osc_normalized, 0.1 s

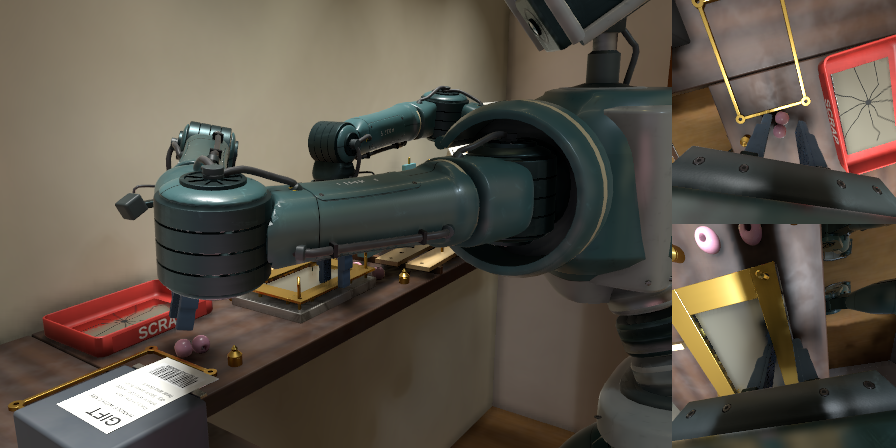R 377 103 891, 2 0 -100, -100 -3 -2, 25. L 412 368 906, 10 19 -98, 89 -46 0, 34. Base. Camera -194 821 1191, 60 -76 -23, -79 -62 -2

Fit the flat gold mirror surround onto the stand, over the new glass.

[-0.030, -0.001, 0.000, 0.000, 0.000, 0.000, 1.00, 0.000, 0.000, 0.000, 0.000, 0.000, 0.000, 0.38, 0.000, 0.000, 0.000]
